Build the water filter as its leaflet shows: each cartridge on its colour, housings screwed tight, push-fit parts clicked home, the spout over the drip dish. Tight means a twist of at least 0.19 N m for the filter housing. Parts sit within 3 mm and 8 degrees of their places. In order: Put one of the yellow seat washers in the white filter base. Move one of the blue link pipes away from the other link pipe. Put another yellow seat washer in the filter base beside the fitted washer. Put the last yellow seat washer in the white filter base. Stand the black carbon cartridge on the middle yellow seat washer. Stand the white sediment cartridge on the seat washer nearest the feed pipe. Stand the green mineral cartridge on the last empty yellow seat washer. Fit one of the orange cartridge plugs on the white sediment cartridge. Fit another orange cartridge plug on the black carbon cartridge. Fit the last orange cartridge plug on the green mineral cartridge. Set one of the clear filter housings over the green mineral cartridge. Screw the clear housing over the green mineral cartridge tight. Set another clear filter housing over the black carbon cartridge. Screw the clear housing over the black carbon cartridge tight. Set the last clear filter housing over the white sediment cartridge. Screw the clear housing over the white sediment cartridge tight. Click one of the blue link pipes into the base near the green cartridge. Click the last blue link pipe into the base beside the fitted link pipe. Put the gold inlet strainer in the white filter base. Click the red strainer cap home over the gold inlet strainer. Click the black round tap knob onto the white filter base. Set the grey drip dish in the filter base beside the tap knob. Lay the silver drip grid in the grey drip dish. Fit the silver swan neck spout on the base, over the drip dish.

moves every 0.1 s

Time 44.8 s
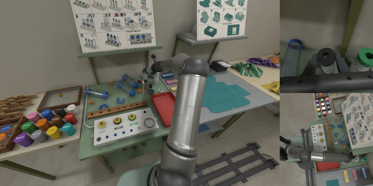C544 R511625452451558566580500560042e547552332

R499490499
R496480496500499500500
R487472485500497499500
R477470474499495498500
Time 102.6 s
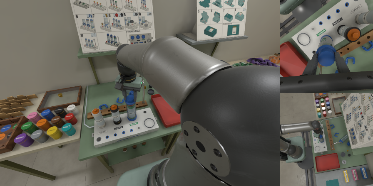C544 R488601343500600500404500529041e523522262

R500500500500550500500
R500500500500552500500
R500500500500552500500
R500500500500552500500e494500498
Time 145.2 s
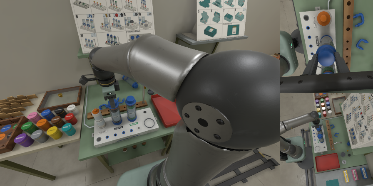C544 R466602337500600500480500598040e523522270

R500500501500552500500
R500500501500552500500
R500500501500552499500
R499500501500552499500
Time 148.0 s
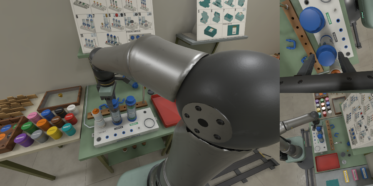C544 R466602337500600500511500401057e523522270

R500500500500448500500
R500500500500448500500
R500500500500448500500
R500500500500448500500
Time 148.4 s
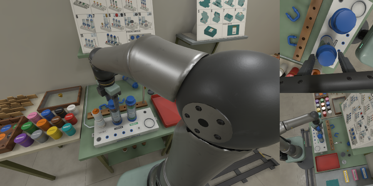C544 R466602337500600500579500439057e523522270

R500500500500448500500
R500500500500448500500
R500500500500448500500
R500500500500448500500
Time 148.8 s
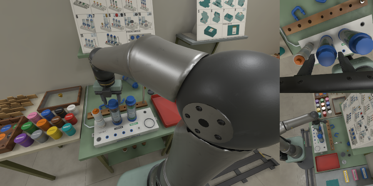C544 R466602337500600500599500514057e523522270

R500500500500448500500
R500500500500448500500
R500500500500448500500
R500500500500448500500
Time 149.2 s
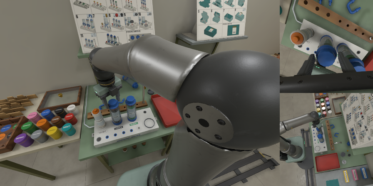C544 R466602337500600500559500581057e523522270

R500500500500448500500
R500500500500448500500
R500500500500448500500
R500500500500448500500
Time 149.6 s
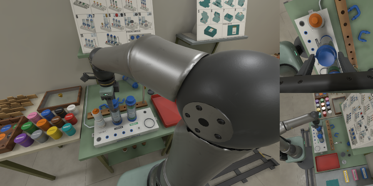C544 R466602337500600500483500599057e523522270

R500500500500448500500
R500500500500448500500
R500500500500448500500
R500500500500448500500
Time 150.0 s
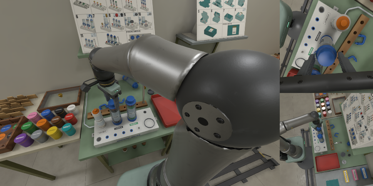C544 R466602337500600500418500557057e523522270

R500500500500448500500
R500500500500460500500
R500500500500481500500
hold
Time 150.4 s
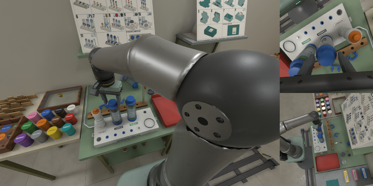C544 R466602337500600500401500513057e523522270

hold
R500500500500501500479
hold
hold
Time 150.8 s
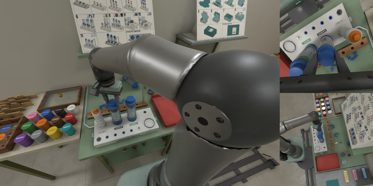C544 R466602337500600500401500514041e523522270

hold
R500500500500512500500
R500500500500533500500
R500500500500547500500
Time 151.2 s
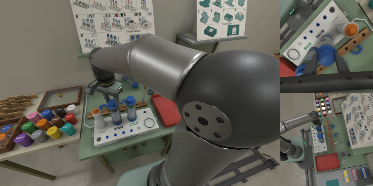C544 R466602337500600499411500546041e523522270

R500500500501551500500
R500500500501552500500
R500500501500552500500
R500500501500552500500
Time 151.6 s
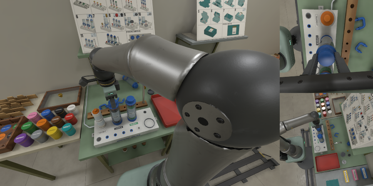C544 R466602337500600499470500595041e523522270

R500500500500552500500
R500500500500552500500
R500500501500552499500
R500500501500552499500
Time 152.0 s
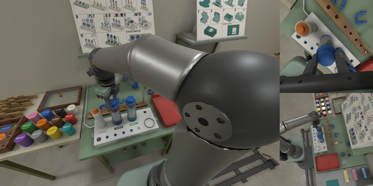C544 R466602337500600500548500588041e523522270

R500500501500552500500
R500500501500552500500
R500500501500552499500
R500500501500552499500
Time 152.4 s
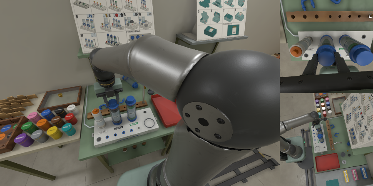C544 R466602337500600500596500527041e523522270

R500500501500552499500
R500500501500552499500
R500500501500552499500
R500500501500552499500
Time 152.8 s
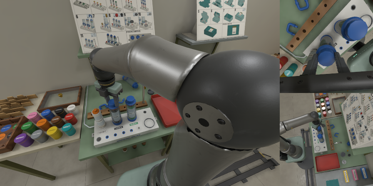C544 R466602337500600500586500450041e523522270

R500500501500552499500
R500500501500552499500
R500500500500552499500
R500500500500553500500
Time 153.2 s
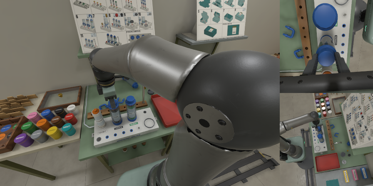C544 R466602337500600500524500403041e523522270

R500500500499552500500
R500500501499540500500
R500500500499519500500
R500500500499505500500
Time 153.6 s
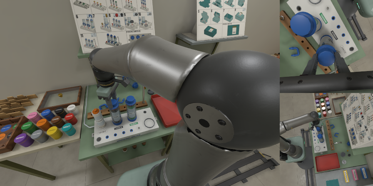C544 R466602337500600500478500402041e523522270

hold
hold
R500500500499500500517
hold
hold
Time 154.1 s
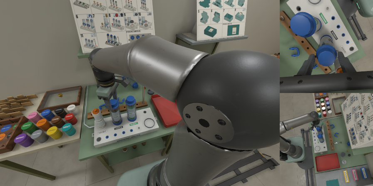C544 R466602337500600500478500403058e523522270

hold
R500500500500488500500
R500500500500466500500
R500500500500452500500
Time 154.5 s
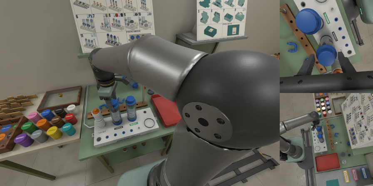C544 R466602337500600500502500400058e523522270

R500500500500448500500
R500500500500447500500
R500500500500447500500
R500500500500448500500
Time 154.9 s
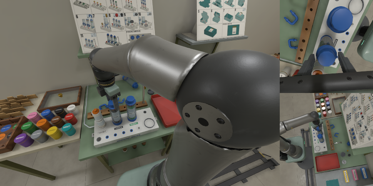C544 R466602337500600500573500432058e523522270

R500500500500447500500
R500500500500447500500
R500500500500448500500
R500500500500448500500
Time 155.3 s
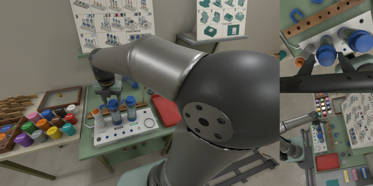C544 R466602337500600500600500505058e523522270

R500500500500447500500
R500500500500447500500
R500500500500448500500
R500500500500448500500
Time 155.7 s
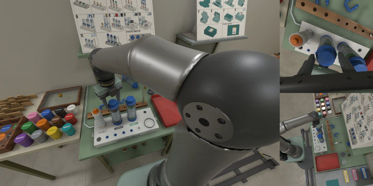C544 R466602337500600500565500576058e523522270

R500500500500447500500
R500500500500447500500
R500500500500448500500
R500500500500447500500
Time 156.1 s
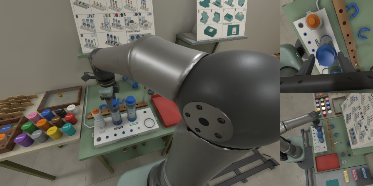C544 R466602337500600500490500599058e523522270

R500500500500447500500
R500500500500447500500
R500500500500447500500
R500500500500448500500
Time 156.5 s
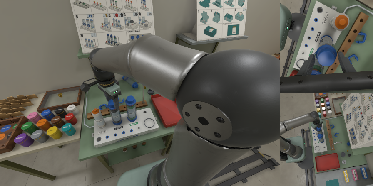C544 R466602337500600500421500561058e523522271

R500500500500448500500
R500500500500447500500
R500500500500447500500
R500500500500460501500
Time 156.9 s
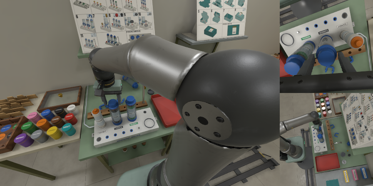C544 R466602337501600500401501485058e523522271

R500500500500482501500
R500500500500496500500
hold
R500500500500500500479
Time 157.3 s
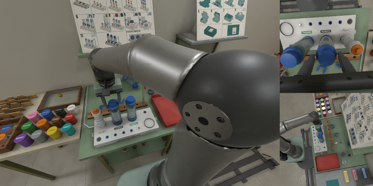C544 R466602337500600500405500469058e524522270

R500500500
hold
hold
R500500500500512500500
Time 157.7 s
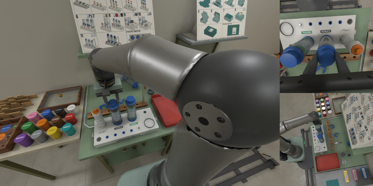C544 R466602337500600500405500469041e523522270

R500500500500533500500
R500500500500547500500
R500500500500551500500
R500500500500551500500
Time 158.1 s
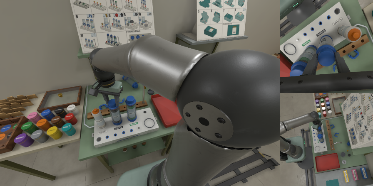C544 R466602337500600500405500530041e524522270

R500500500500551500500
R500500500500552500500
R500500500500552499500
R500500500500552499500
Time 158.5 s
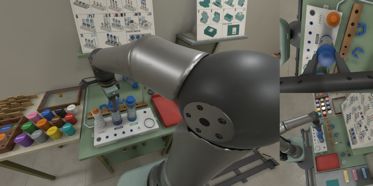C544 R466602337500600500455500589041e524522270

R500500500500551500500
R500500500500551500500
R499500500500552500500
R499500501500552500500
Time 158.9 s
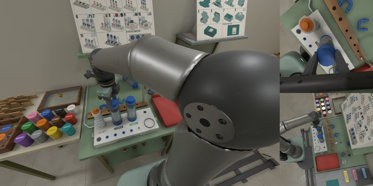C544 R466602337500600500531500595041e524522270

R500501501500551500500
R500501501500551500500
R500501501500552500500
R500501501500552500500
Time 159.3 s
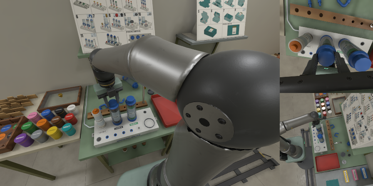C544 R466602337500600500590500545041e523522270

R500501501500551500500
R500501501500551500500
R500501501500552500500
R500501501500552500500
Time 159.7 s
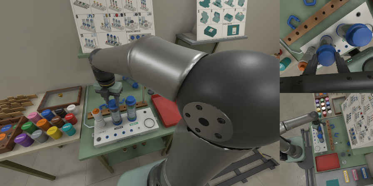C544 R466603337500600500595500468041e523522270

R500501501500552500500
R500500501500548500500
R500500501500542500500
R500500501500535500500
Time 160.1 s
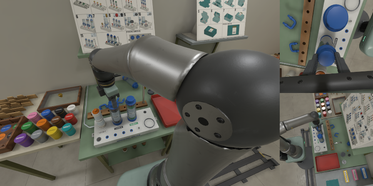C544 R466603337500600500551500414041e523522270

R500500500500529500500
R499500500500521500500
hold
hold
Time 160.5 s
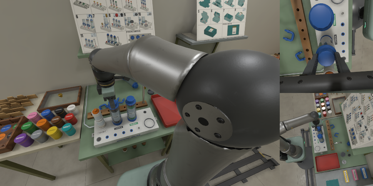C544 R466603337500600500526500403041e523522270

hold
R500500501500503500513
hold
hold
